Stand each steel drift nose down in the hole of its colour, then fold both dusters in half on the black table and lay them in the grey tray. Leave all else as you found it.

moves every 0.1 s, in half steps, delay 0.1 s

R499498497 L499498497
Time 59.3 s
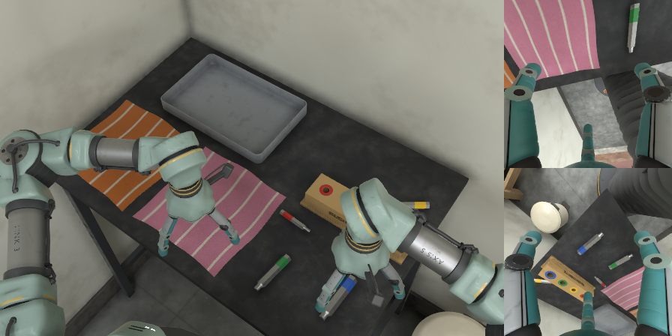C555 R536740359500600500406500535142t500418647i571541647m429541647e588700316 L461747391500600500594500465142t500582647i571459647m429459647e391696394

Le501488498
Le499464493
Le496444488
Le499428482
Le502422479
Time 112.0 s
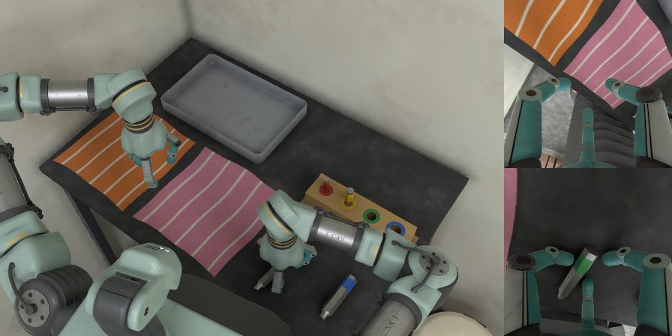C555 R504789386500600500574500433046t500469632i527515632m473515632e566736356 L435747428500600500583500556060t500538647i533481647m467481647e368678409

Rt500503500i496498500m504498500
hold
Rt500503500i496498500m504498500
Rt500506500i496498500m504498500
Ri496498500m504498500
Rt500499500i496498500m504498500
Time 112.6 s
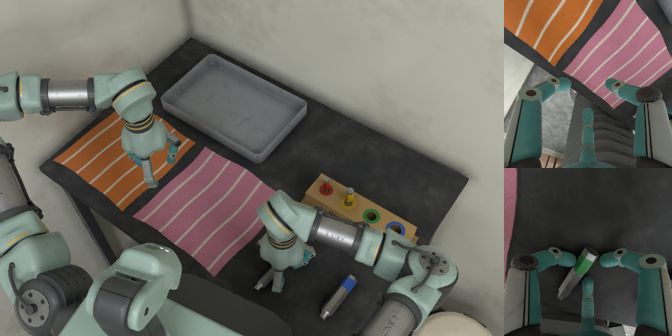C555 R504789386500600500574500433036t500474633i522513632m477513632e566736356 L435747428500600500583500556060t500538647i533481647m467481647e368678409

Ri496498500m504498500
Rt500497500i496498500m504498500
Ri496498500m504498500
Ri496498500m504498500
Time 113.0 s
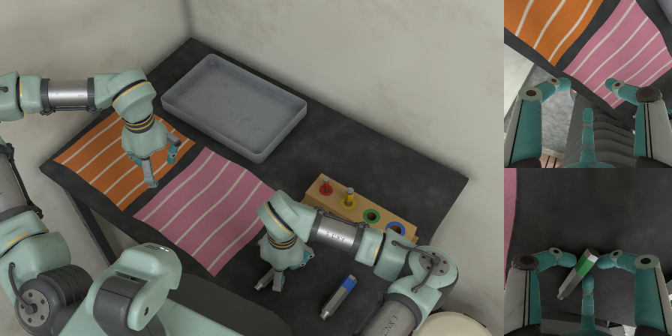C555 R504789386500600500574500433030t500473632i518510632m482510632e566736355 L435747428500600500583500556060t500538647i533481647m467481647e368678409

Ri496498500m504498500
Ri496497500m504498500
Ri496497500m504498500
Ri496497500m504498500
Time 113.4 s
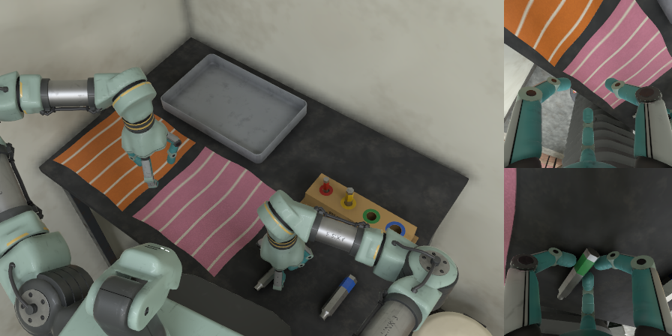C555 R504789386500600500574500433024t500472632i514508632m487508632e566736355 L435747428500600500583500556060t500538647i533481647m467481647e368678409

Ri496497500m504497500
Rt500495501i496497500m500499500
Ri496497500m499500500
Ri496497500
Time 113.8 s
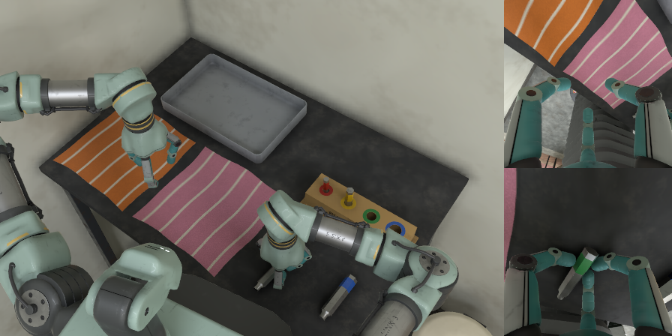C555 R504789386500600500574500433021t500470632i510506633m488507633e566736355 L435747428500600500583500556060t500538647i533481647m467481647e368678409

Ri496497500
Rt500498501i495497499
Rt500498502i499499500
Rt500504499i494496494m507496495
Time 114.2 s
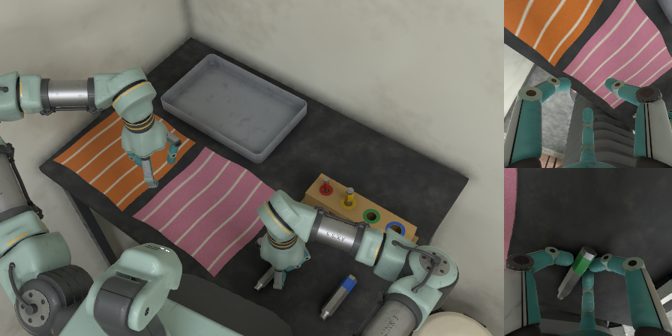C555 R504789386500600500574500433020t500469633i507504633m488507633e566736356 L435747428500600500583500556060t500538647i533481647m467481647e368678409

Rt500510496i488492488m514492489
Rt500515494i484490483m518490485
Ri486492488m514492489
R502494496t500513494
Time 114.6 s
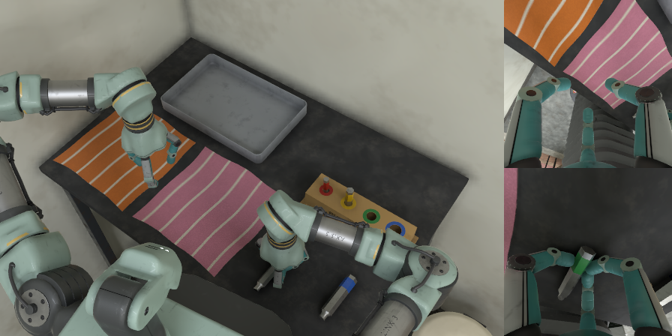C555 R503789386500600500574500433011t500472632i504502629m493504629e566736356 L435747428500600500583500556060t500538647i533481647m467481647e368678409

R502488496
R502478496t500512493
R501468498i485491486m514492488
R501460498
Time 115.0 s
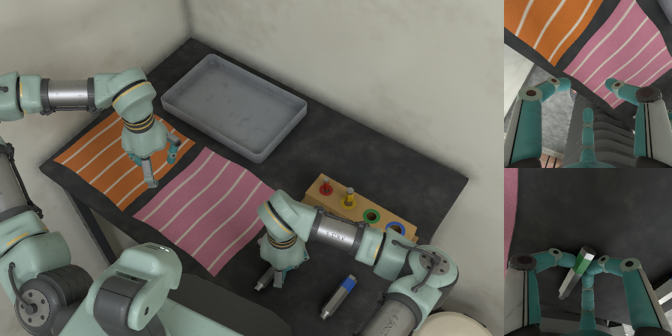C555 R504787386500600500574500433010t500474631i504503630m493504630e566734356 L435747428500600500583500556060t500538647i533481647m467481647e368678409

R501458498
R501466498
R501478498
hold
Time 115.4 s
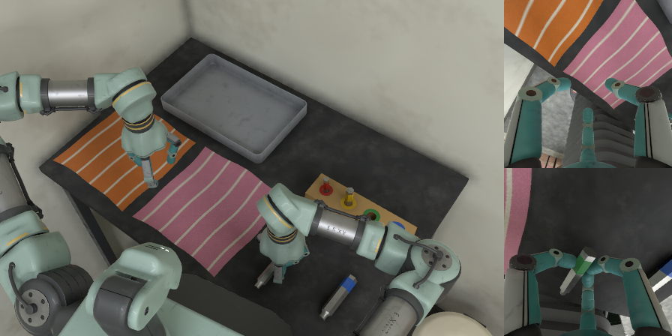C555 R504782386500600500574500433010t500474631i504503630m493504630e567731357 L435747428500600500583500556060t500538647i533481647m467481647e368678409

hold
hold
hold
R506484500500496500500
R514468504500492500500
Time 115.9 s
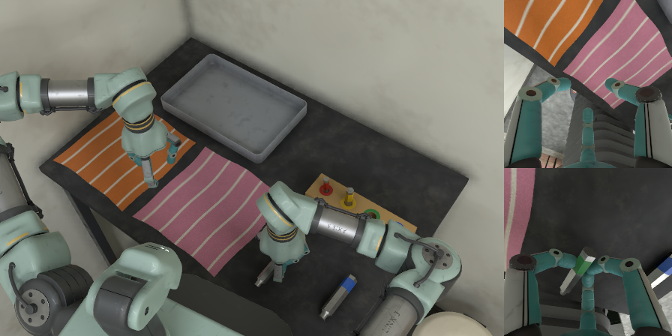C555 R504781386500600500575500433010t500474631i504503630m493504630e567730357 L435747428500600500583500556060t500538647i533481647m467481647e368678409

R528440512502484501500
R542416520502476501500
R557392528504464502500
R570376534507456503500e539404473
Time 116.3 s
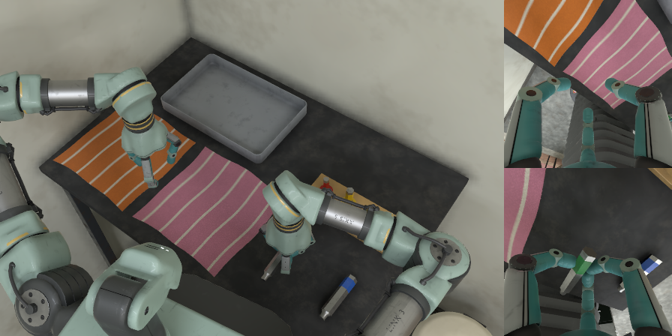C555 R509771389500600501581500442010t500474631i504503630m493504630e570721356 L435747428500600500583500556060t500538647i533481647m467481647e368678409

R576376536518452503500
R579384535532454507500
R576402530550458510500
R575420527563462515500
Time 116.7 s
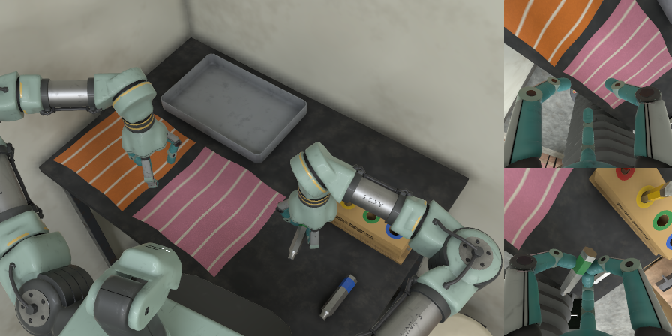C555 R522752396494598518594511467010t500474630i504503630m493504630e579709347 L435747428500600500583500556060t500538647i533481647m467481647e368679409

R574440525575468518500
R572454526578474520500
R573468528582478517500
R573480528582480512500
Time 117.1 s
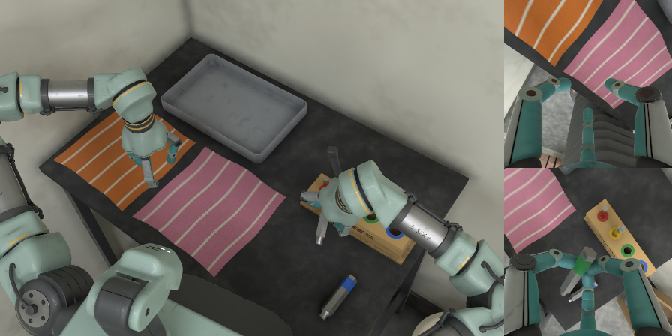C555 R532745402480582554595530490010t500474630i504503630m493504630e592718328 L435746427500600500583500556060t500538647i533481647m467481647e367679409

R572496530580482505500
R572508530581482499500
R572520530582484491500
R571528532584488485500
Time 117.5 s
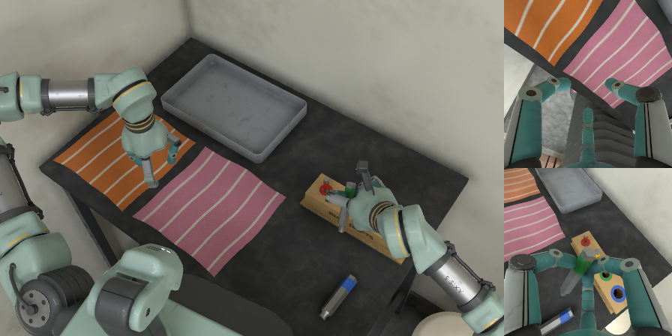C555 R542745407473557578595531510010t500474630i504503630m493504630e596733307 L435746427500600500583500556060t500538647i533481647m467481647e367679409

R567536530584492481500
R562540528581496478500
R550540521568498478500e457608443
R537538515553502481500
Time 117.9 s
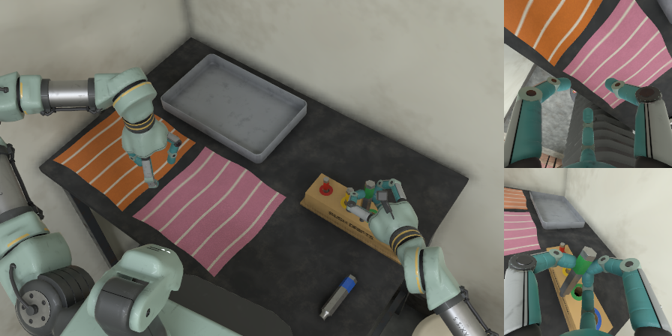C555 R553750413475522594596513523010t500474630i504503630m493504630e593749293 L435746427500600500583500556060t500538647i533481647m467481647e368679409

R522528509536502487500
R511518505
R504508500510502496500
hold
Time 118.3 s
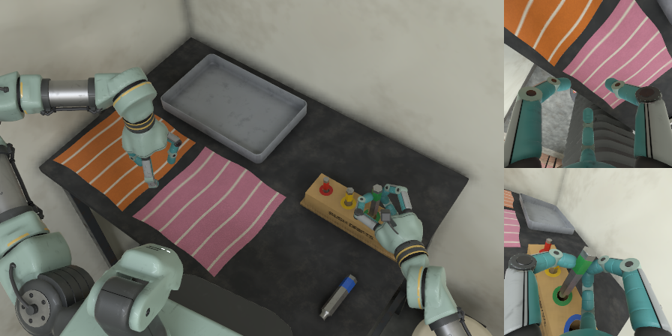C555 R556754414476509597597504523010t500474630i504503630m493504630e588758290 L435747428500600500583500556060t500538647i533481647m467481647e368678409

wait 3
R498496499
hold
R496494500
hold
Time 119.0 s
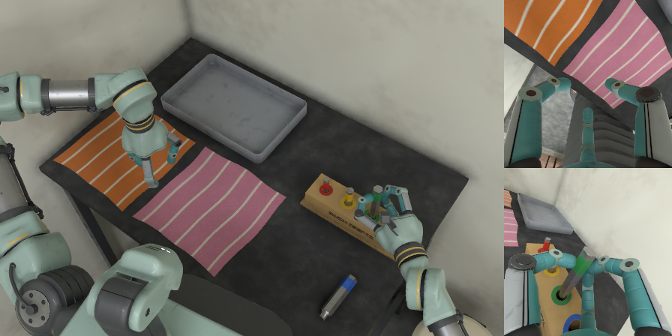C555 R556754415477508597597504523010t500474630i504503630m493504630e587759290 L435747427500600500583500556060t500538647i533481647m467481647e368678409

hold
hold
hold
R498500499e496506505
R499504502e493510506
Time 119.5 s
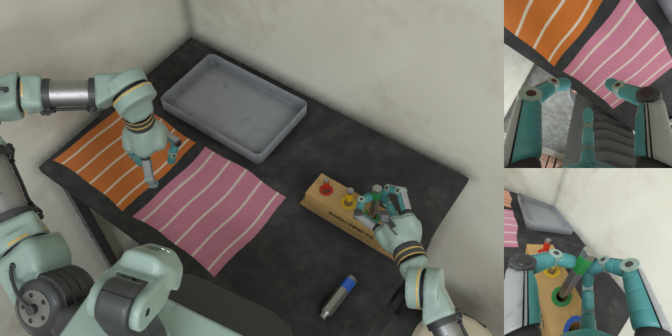C555 R555754415477508597597503523010t500474630i504503630m493504630e587759290 L435747427500600500583500556060t500538647i533481647m467481647e368678409

R499508502e493512506
R501510503e493510506
R499512502e494510504
R500512500e492510503
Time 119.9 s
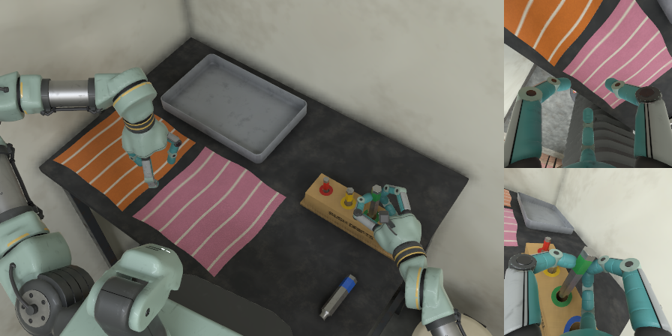C555 R556756416477508597597504523010t500474630i504503630m493504630e586761291 L435747428500600500583500556060t500538647i533481647m467481647e368678409

R498514499e493510501
R499512497e493508501
R499512497e495506502
R499512497e497506501
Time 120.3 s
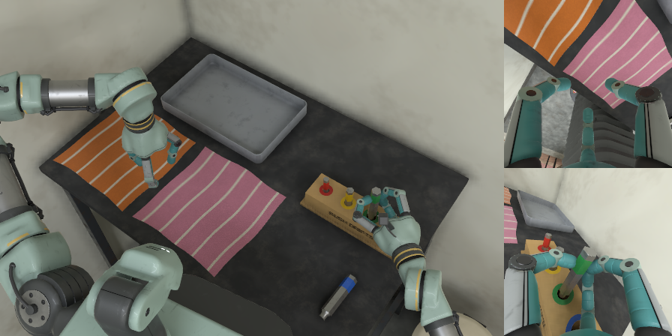C555 R555758416477508597597504523010t500474630i504503630m493504630e585763290 L435746428500600500583500556060t500538647i533481647m467481647e368678409

R499510497e497504501
R499508497e499504502
R499506497e498502504
R499506497e498502504
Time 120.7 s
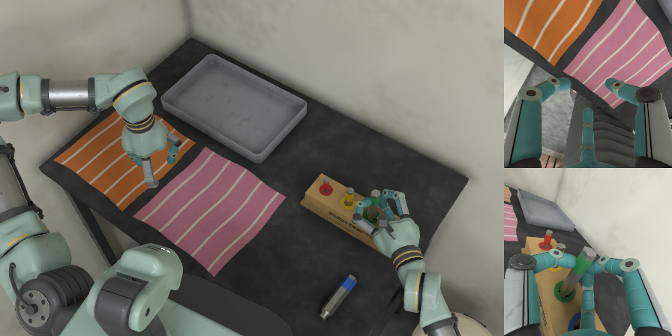C555 R556761416477508597597504523010t500474630i504503630m493504630e584764290 L435747427500600500583500556060t500538647i533481647m467481647e368678409

R498508499e498502504
R498508499e498502504
Re498500504
R499502497
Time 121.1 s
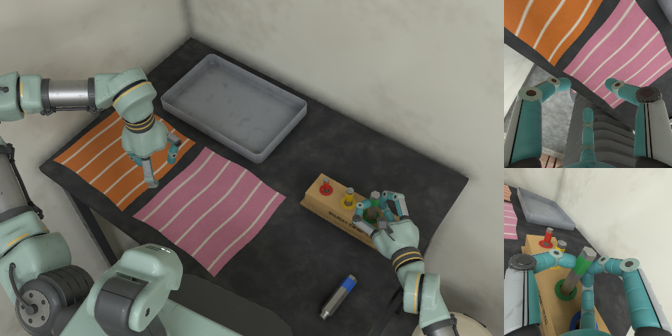C555 R555762416477508597597504523010t500474630i504503630m493504630e584764290 L435746428500600500583500556060t500538647i533481647m467481647e368678409

hold
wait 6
R500496496
hold
hold
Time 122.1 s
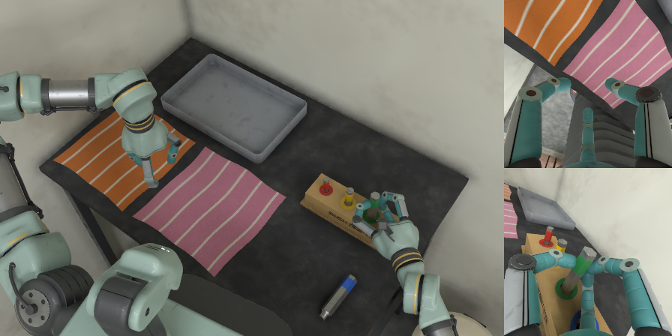C555 R556762415477508597597504523010t500474630i504503630m493504630e584764290 L435747427500600500583500556060t500538647i533481647m467481647e368678409

R499496497
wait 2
R499500497490498498500t500508496i487492488m512493489
R500502496480498496500t500505497i490493491m509495492
R500504496469498491500t500504498i492495493m507496494
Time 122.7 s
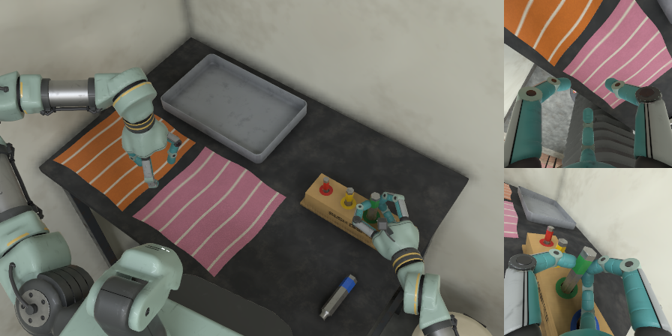C555 R556763415476514596597504523010t500473630i504502630m493504630e585762290 L435747428500600500583500556060t500538647i533481647m467481647e368678409

R499506497461498490500t500503499i494496495m506497496
R499508497457500489500t500502500i495497496m505498497
R499508497454498490500m504498497
R497508497454498490500i496497497m503498498
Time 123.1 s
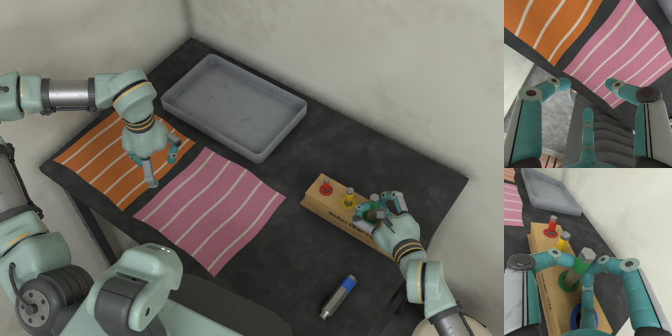C555 R556765415477533592597503523011t500472631i504502631m493504630e590754295 L435747428500600500583500556060t500538647i533481647m467481647e368678409

R499508497454498490500t500502499i496498497m503499498
R499508497454498490500i497498497
R499508497458498491500t500501500i497498497m502499498
R499504497468500493500i503501499m498502499
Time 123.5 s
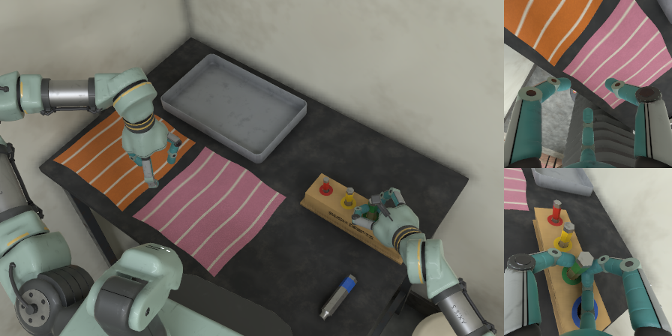C555 R556768415479555581597503523012t500472632i504502631m492504630e593745302 L435747427500600500583500556060t500538647i533481647m467481647e368678409

Rt500500501i513507501m490507501
Rt500499502i517510502m484510503
R499498497498500499500i518511502
Rt500499500i511507501m491505501
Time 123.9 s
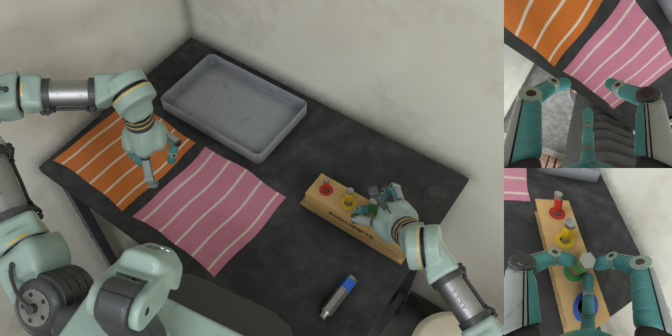C555 R556768415480561576597503523036t500471634i522513632m479512632e594742305 L435746427500600500583500556060t500538647i533481647m467481647e368678409

Rt500500499
Rt500501499i502501500m495502501
R501500498m495502501
R501498498m494502501
R501496498t500498500i502501500m492504501
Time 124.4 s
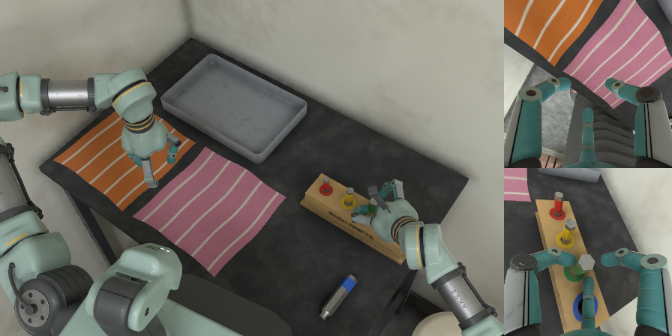C555 R555768415480562576597503523040t500471632i525515633m477514631e594742305 L435747427500600500583500556060t500538647i533481647m467481647e368678409

R502490494m491504502
R501484492t500498500
R504472484m493503502
R502458479500500500500
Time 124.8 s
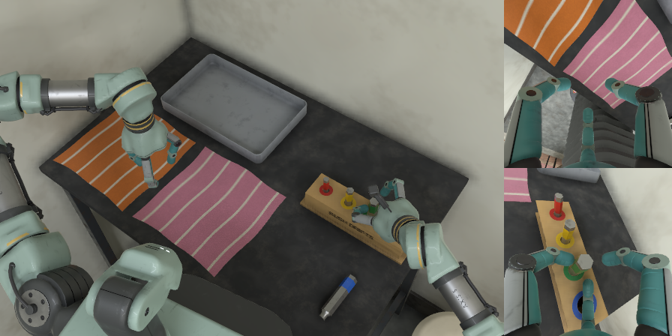C555 R556766414480562576597503523048t500469632i527516633m470517633e594741305 L435747428500600500583500556060t500538647i533481647m467481647e368678409

R500446470496504498500m502499500
R493444460490510498500t500499500i501500500m503498499
R483452447478522495500m504498499
R471464434466532494500
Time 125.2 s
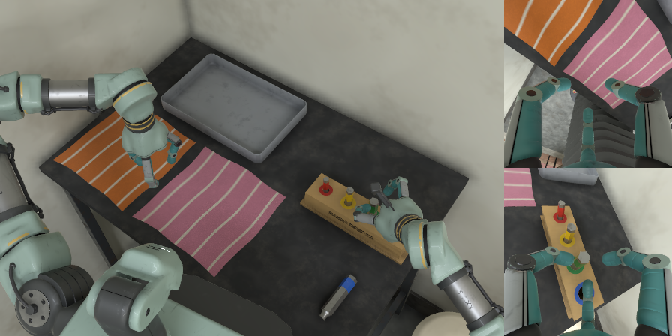C555 R555759409483565574598503519048t500469632i527516633m471516633e596735304 L435746427500600500583500556060t500538647i533481647m467481647e368678409

R461480423452546495500
R452496413442554498500
R447510409436562502500
R447522404435564505500
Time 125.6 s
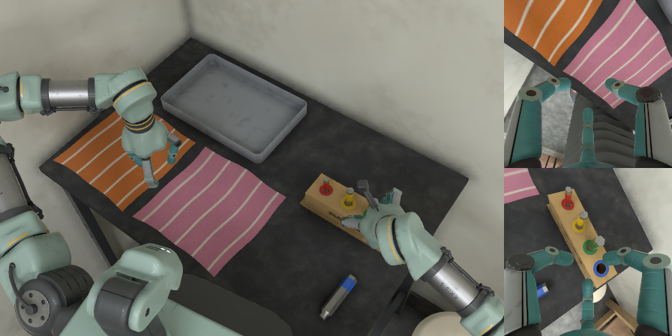C555 R550758396501583556600504492047t500468632i527516633m472516633e596726314 L435746427500600500583500556060t500538647i533481647m467481647e368678409

R447536404434564512500
R447548404435564516500
R450562407439560522500
R457570417445556523500e478550532
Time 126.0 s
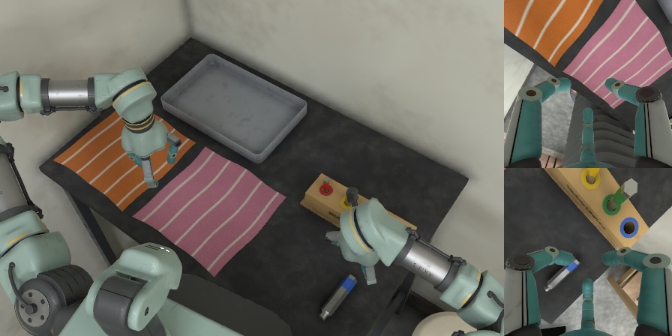C555 R541766379507598519589502455047t500468632i527516633m472516633e592722326 L435747428500600500583500556060t500538647i533481647m467481647e368678409

R465574433457546521500
R473568450469534517500
R483556467480520511500
R492540482
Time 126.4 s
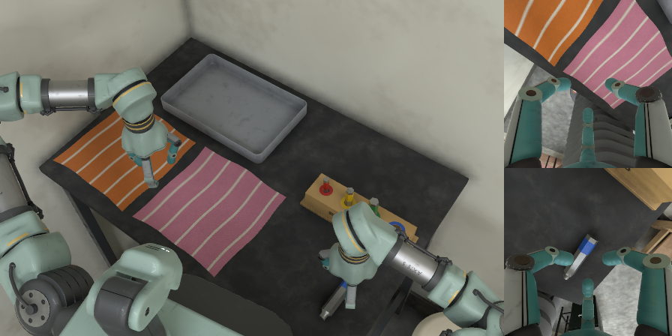C555 R537777371500600501579500439047t500468632i527516633m472516633e590731327 L435747428500600500583500556060t500538647i533481647m467481647e368678409

R497524492
hold
hold
hold
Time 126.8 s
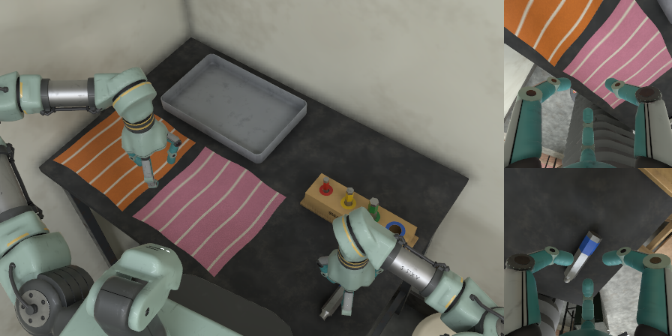C555 R536779370500600500579500439047t500468632i527516633m472516633e589734326 L435747428500600500583500556060t500538647i533481647m467481647e368678409

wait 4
R501498498
hold
hold
R501504498
R501512498
R499524497500502500500
R500532496
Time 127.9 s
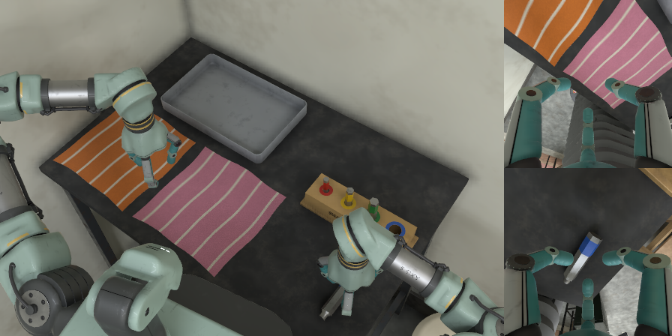C555 R537781371500600500579500439047t500468632i527516633m472516633e589735326 L435747428500600500583500556060t500538647i533481647m467481647e368678409

R500536496
R499536497
R501528498
R501518498
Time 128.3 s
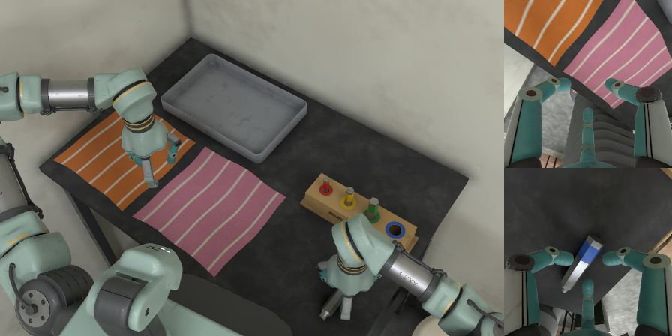C555 R537787370500600500578500438047t500468632i527516633m472516633e589738325 L435747428500600500583500556060t500538647i533481647m467481647e368678409

hold
R499504497
hold
Rt500503500i496498500m504498500
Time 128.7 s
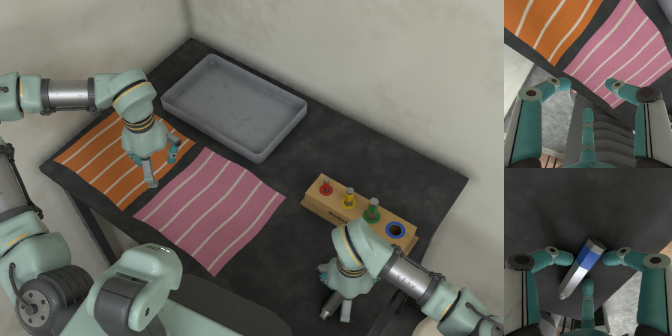C555 R537788370500600500578500438047t500468632i527516633m472516633e589739324 L435747428500600500583500556060t500538647i533481647m467481647e368678409

Rt500504500
Ri496498500m504498500
Ri496498500m504497500
Ri496498500m504497500
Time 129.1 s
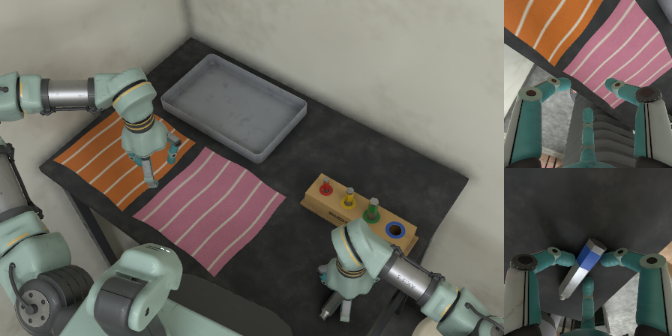C555 R536788370500600500578500438039t500472633i524514633m476514633e589739324 L435747428500600500583500556060t500538647i533481647m467481647e368678409

Ri496498500m504497500
Ri496497500m505498500
Ri496497500m505498500
Ri496497500m505498500
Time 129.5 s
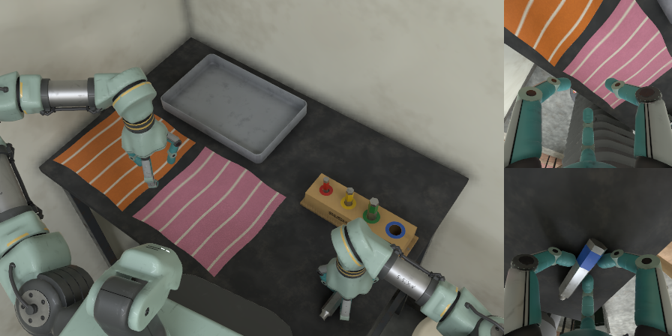C555 R536788370500600500578500438032t500472633i519511633m481511633e589739325 L435747428500600500583500556060t500538647i533481647m467481647e368678409

Ri495497500m505497500
Ri495497500m505497500
Ri495497499m505496499
Ri495496499m505496499
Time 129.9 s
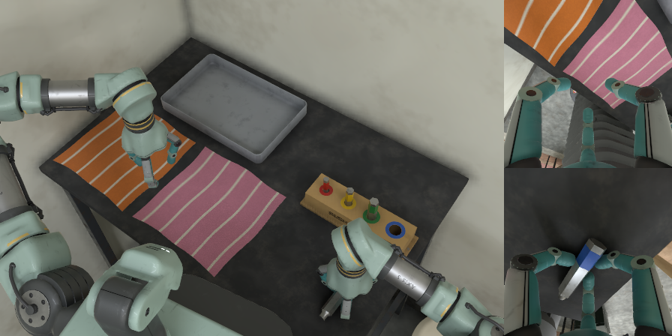C555 R537788370500600500578500438026t500471633i515509634m486509634e589739324 L435747428500600500583500556060t500538647i533481647m467481647e368678409

Rt500496501i495496499m505496499
Ri495496499m505496499
Ri495496499m505496499
Ri495497499m505496499
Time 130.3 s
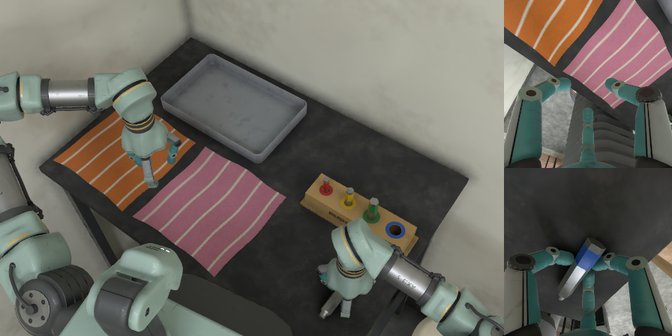C555 R537788370500600500578500438019t500468634i509505633m492505633e589739324 L435747427500600500583500556060t500538647i533481647m467481647e368678409

Ri495497499m505497499
Ri499499499m501499499
Rt500506498i493496494m507496494
Rt500512495i486492487m514492487
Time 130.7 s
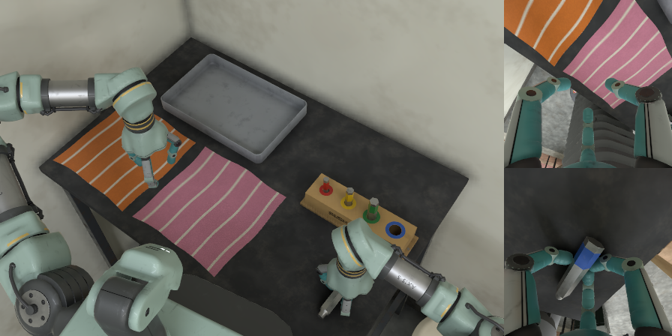C555 R537788370500600500578500438016t500467634i507504633m494504633e589739324 L435747427500600500583500556060t500538647i533481647m467481647e368678409

Rt500516492i482490482m518490482
R501496498i482490483
R501492498i483491485m517491484
R501486498m517491485
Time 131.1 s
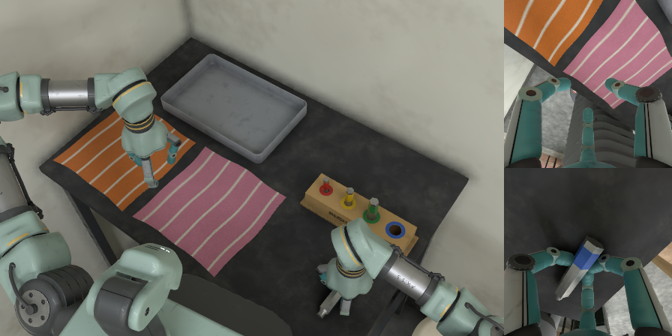C555 R536788370500600500578500438012t500470633i506502631m495502631e589739325 L435747428500600500583500556060t500538647i533481647m467481647e368678409

R501476498
R499468497
R499460497
R499456497
